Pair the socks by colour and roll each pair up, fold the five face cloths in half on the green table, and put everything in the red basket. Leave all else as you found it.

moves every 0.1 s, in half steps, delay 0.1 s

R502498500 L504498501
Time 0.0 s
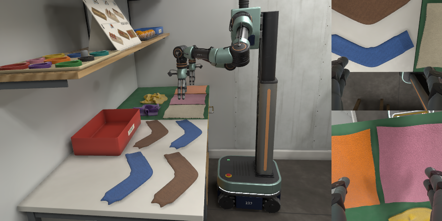C518 R548622794500600500478500402126t500425646i512574647m488574647e621589778 L519599625500600500521500598126t500575645i512426647m488426647e590545589

B500502500
B500508500
B501516501
R502498498 B502525501
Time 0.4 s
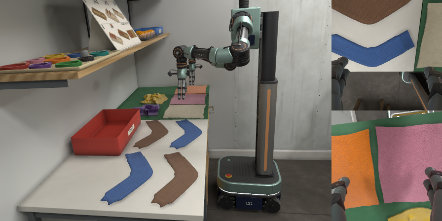C518 R548622793500600500479500402126t500425646i512574647m488574647e621589777 L519599623500600500521500598126t500575645i512426647m488426647e590545588

B502532502
B502540502
R501498496 B503547503
B504552502
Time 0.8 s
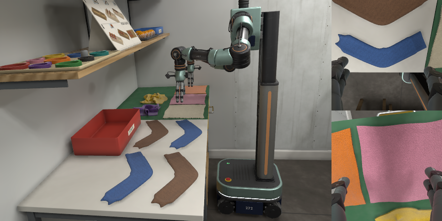C518 R543622778500600500479500402126t500425646i512574647m488574647e617589765 L515599608500600500521500598126t500575645i512426647m488426647e587545575

B504557503
B504563503
L500498498 B504566503
B504570504
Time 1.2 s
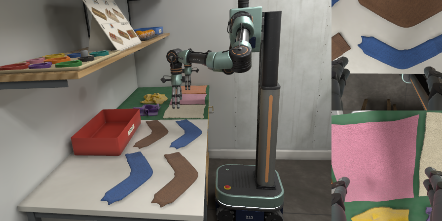C518 R535622754500600500480500402126t500425646i512574647m488574647e610589742 L509599584500600500520500598126t500575645i512426647m488426647e582545552

B504572504
B504574504
B504574503
B504572504
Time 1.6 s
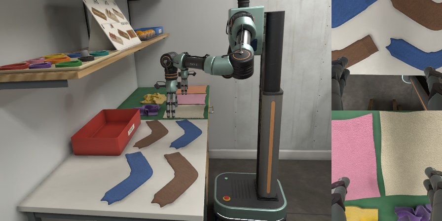C518 R527622722500600500481500402126t500425646i512574647m488574647e602589712 L502599552500600500519500598126t500575645i512426647m488426647e575545522

B505570504
B505568503
B504565503
B503561503
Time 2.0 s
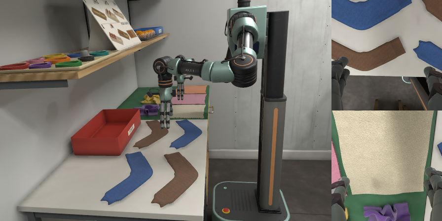C518 R519622696500600500482500402126t500425646i512574647m488574647e594589683 L496600525500600500518500598126t500575645i512426647m488426647e569545493

B503555503
B503551503
B503545502
B503538502
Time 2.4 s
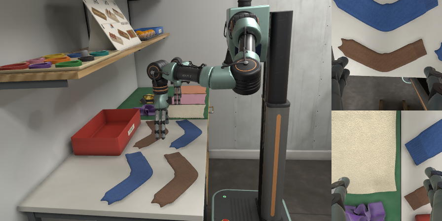C518 R513622669500600500483500401126t500425646i512574647m488574647e587589659 L491600499500600500517500599126t500575645i512426647m488426647e564545469

B502530502
B501521501
B501513500
B500505500
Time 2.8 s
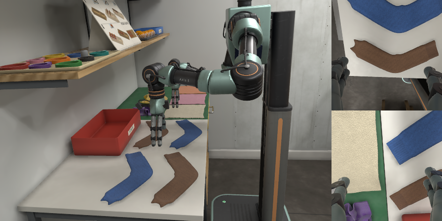C518 R509622657500600501483501401126t500425646i512574647m488574647e584589646 L489600487500600500517499599126t500575645i512426647m488426647e562545456

hold
hold
hold
hold
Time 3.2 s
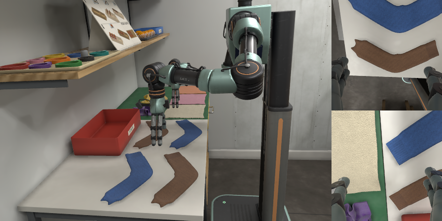C518 R510622658500600500483500401126t500425646i512574647m488574647e584589645 L489599487500600500517500599126t500575645i512426647m488426647e562545455

hold
hold
hold
hold
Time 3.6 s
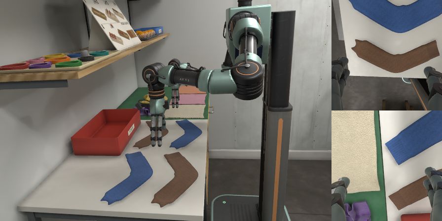C518 R509622657500600500483500401126t500425646i512574647m488574647e584589645 L489600486500600500517500599126t500575645i512426647m488426647e562545455

R500500502500502500500t500508500i500492500m500492500 L501502506500504500500t500492500i500509500m500509500
R498500500500504500500t500512500i500488500m500488500 L498508512500508500500t500488500i500512500m500512500
R492500499500508500500t500511500i500489500m500489500 L495516519500516500500t500489500i500511500m500511500
R486502500500512500500t500509499i500490499m500490499 L491524529500524500500t500491500i500511500m500511500
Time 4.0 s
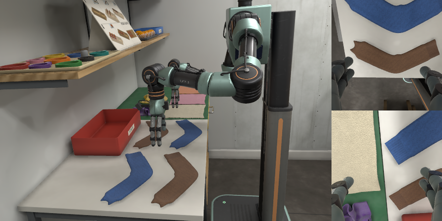C518 R509622657500600500481500402113t500434646i512564647m488564647e583589644 L488601488500600500521500598113t500566646i512436647m488436647e561548456

R482502501500516500500t500507500i500489500m500489500 L487532538500530502500t500493500i500511500m500511500
R480504500500518502500t500506500i500489500m500489500 L484534546500534502500t500494500i500511500m500511500
R480504498500518502500t500506500i500488500m500488500 L483534548498534500500t500494500i500511500m500511500
R480504498500518500500t500507500i500489500m500489500 L484534546498534500500t500494500i500511500m500511500
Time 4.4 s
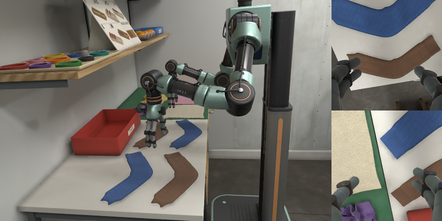C518 R505623657500600500470500405092t500443646i512552647m488552647e580588644 L485608496500600501542499591091t500557646i512448647m488448647e559564469

R480504498500518500500t500507500i500489500m500489500 L486534546500536502500t500493500i500511500m500511500
R480506496500518500500t500508500i500488500m500488500 L486532546500536502500t500492500i500511500m500511500
R480506496500518502500t500509500i500488500m500488500 L485530548500534500500t500491500i500512500m500512500
R480506498500518502500t500509500i500494500m500494500 L483528550500534500500t500491500i500510500m500510500
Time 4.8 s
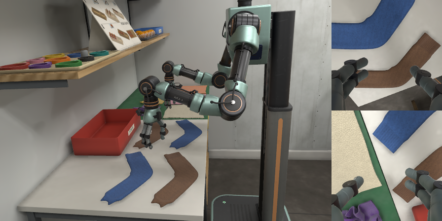C518 R500624656500600500457500410069t500452646i512538647m488538647e576587643 L481616506500600500564500577070t500549646i512461647m488461647e556576485

R480504498500518500500t500509500i500495500m500495500 L483526548500534502500t500491500i500505500m500505500
R480506498500518500500t500510500i500496500m500496500 L485524548500536502500t500491500i500504500m500504500
R480506498500518502500t500503500i500499500m500499500 L485524550500536502500t500489500
R480506498500518502500t500507499i500493499m500493499 L485522550500534500500t500494499i500507499m500507499
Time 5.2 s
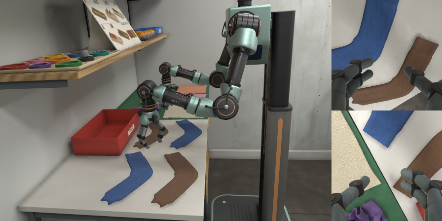C518 R496626655500600500447500415054t500461646i512532647m488532647e572586642 L478621515500600500580500560054t500539646i512468647m488468647e553582499

R480506496500518500500t500504500i500499500m500499500 L485522550500534500500i500501500m500501500
R480508496500518500500t500505500i500499500m500499500 L485520552500536502500t500498500
R476508498500518500500t500509499i500495499m500495499 L482518558500536502500t500498500
R476508498500518502500t500502500i500501500m500501500 L481516564500536500500
